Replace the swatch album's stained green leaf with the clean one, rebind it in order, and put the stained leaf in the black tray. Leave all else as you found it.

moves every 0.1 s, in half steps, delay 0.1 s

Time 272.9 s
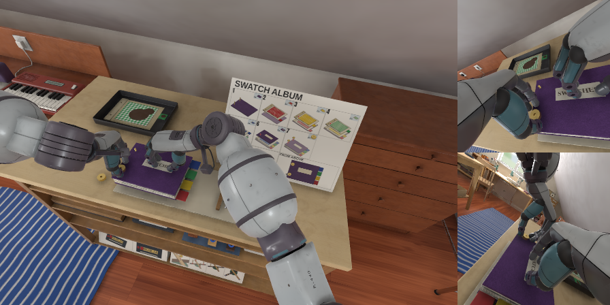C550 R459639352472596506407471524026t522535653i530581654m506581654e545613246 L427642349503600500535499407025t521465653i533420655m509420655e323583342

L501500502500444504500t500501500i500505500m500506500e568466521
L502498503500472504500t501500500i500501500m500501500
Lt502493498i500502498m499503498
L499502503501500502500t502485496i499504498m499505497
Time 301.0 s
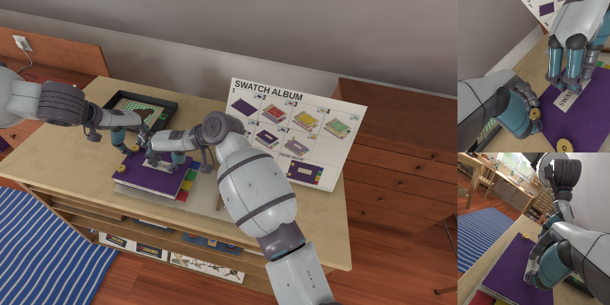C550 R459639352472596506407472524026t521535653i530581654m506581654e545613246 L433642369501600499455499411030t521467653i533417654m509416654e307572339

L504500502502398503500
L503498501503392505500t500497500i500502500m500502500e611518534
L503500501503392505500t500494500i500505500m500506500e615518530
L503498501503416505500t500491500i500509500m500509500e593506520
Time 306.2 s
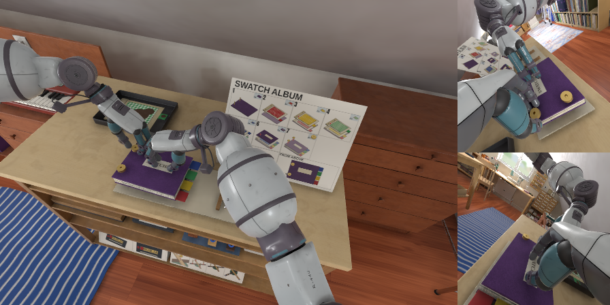C550 R459639352472596506407471524026t521535653i530581654m506581654e545613246 L433642370499600500401499513027t521466653i534418654m509418654e305564338

L498500501502442499500
L500500500502444499500
L501502497502446499500t500501500e480510491
L502500499502444499500e484542493
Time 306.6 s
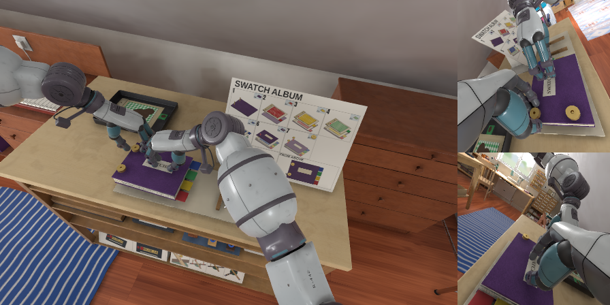C550 R459639352472596506407471524026t521535653i530581654m506581654e545613246 L433642370499600499405499470028t521466653i534418654m509418654e301559336

L500502500502438499500e490562495
L501500502502430499500m501499500
L502498503504424500500
L503500501503418501500
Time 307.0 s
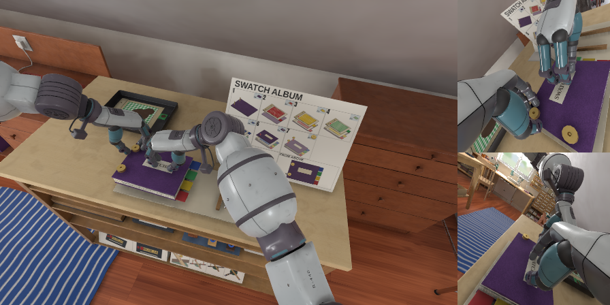C550 R459639352472596506407472524026t521534653i530581654m506581654e545613246 L433642370500600498430499429029t521467653i534418654m509417654e302569336

L503500501503410501500
L503500501504402502500e582516534
L503500501502396503500
L503500501502392503500t500497500i500503500m500504500e613522533
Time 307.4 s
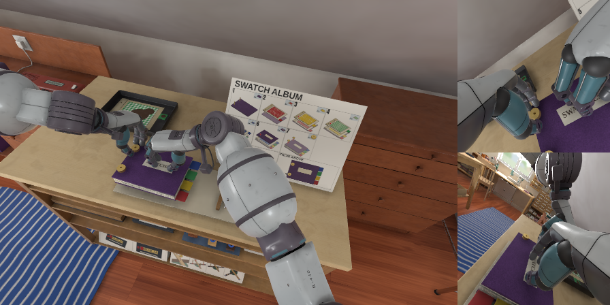C550 R459639352472596506407472524026t521535653i530581654m506581654e545613246 L433642370502600499492499400030t521467653i534418654m509417654e318574342

L503500501502392503500t500493500i500506500m500507500e614518528
L503498501503420505500t500490500i500510500m500510500e590504519
L503498501501464506500t500501500i500504500m500505500
Li500505500m500501500
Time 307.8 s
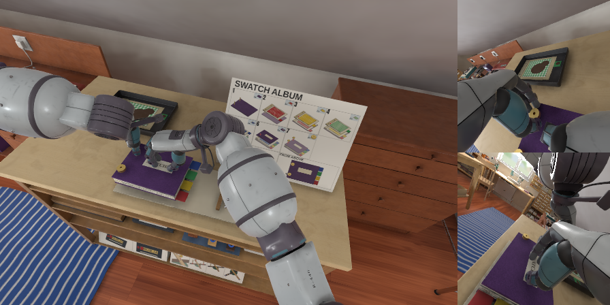C550 R459639352472596506407472524026t522535653i530581654m506581654e545613246 L433642370501600500555499416018t521463654i534425655m510424655e334576346

Lt501496499i500501500m499502499
Lt501489498i499503499m499504498
hold
Lt501492498
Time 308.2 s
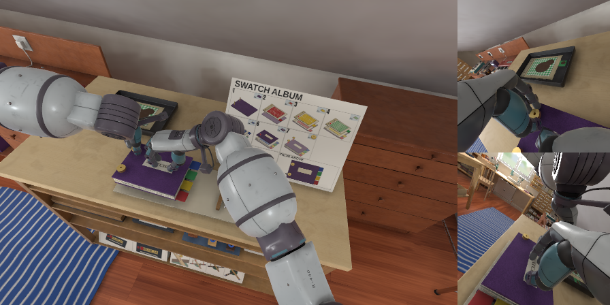C550 R459639352472596506407472524026t521535653i530581654m506581654e545613246 L433642369500600500556500417017t521462653i534425655m509425654e335576346

L499500503500528500500t501492498i499504499m500503499
L499502503500572500500e429474488
L497502502499600498500t501491498
L498502501499608498500t501489497i499505498m500504498e389476470
